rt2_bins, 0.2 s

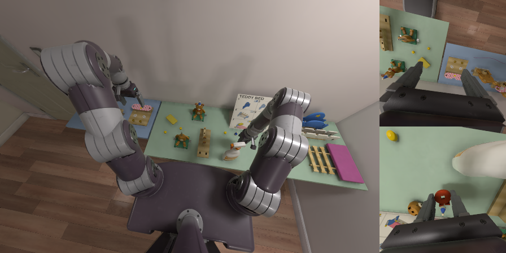R 408 -303 100, 1 -1 -100, -29 96 -1, 38. L 419 375 383, 0 0 -100, 0 100 0, 94. Base. Camera 10 9 909, 50 7 -86, 14 -99 0

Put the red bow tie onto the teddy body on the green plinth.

0 137 150 149 128 130 184 178 128 128 128 128 128 128 0 128 128 128
